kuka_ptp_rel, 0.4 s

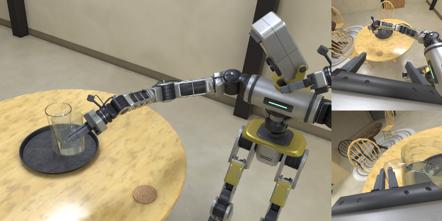R joints 66 57 -45 61 35 -45 -133, 663 -590 1025, 80 -43 -42, -54 -82 -20, 10. L joints 100 32 -32 106 -66 89 -11, 319 43 1299, 15 -82 -55, -94 4 -33, 110. Torso joints 355. Camera 1405 176 1852, -74 -39 -55, -51 86 7

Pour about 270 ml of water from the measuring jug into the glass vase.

R: PTP_REL {A1 2.44, A2 1.32, A3 4.72, A4 -6.03, A5 9.96, A6 3.22, A7 -2.48}
R: GRIP(0.0)
L: PTP_REL {A1 -0.05, A2 0.02, A3 0.01, A4 -0.04, A5 0.00, A6 0.01, A7 -0.07}
